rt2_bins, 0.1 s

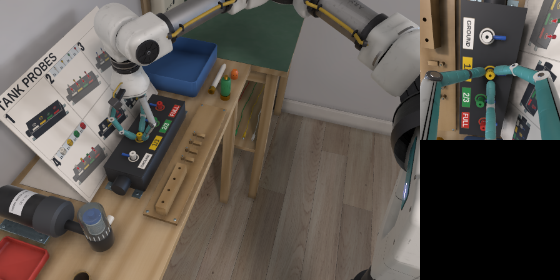R 635 -96 79, 0 -1 -100, 96 -27 0, 18, tips 0 -16 200, 15 6 199, -12 9 199. Base. Camera 204 397 741, 29 -61 -73, -90 -44 1

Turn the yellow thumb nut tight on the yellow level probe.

0 128 128 128 128 128 165 228 128 128 128 128 128 128 128 128 128 128 128 128
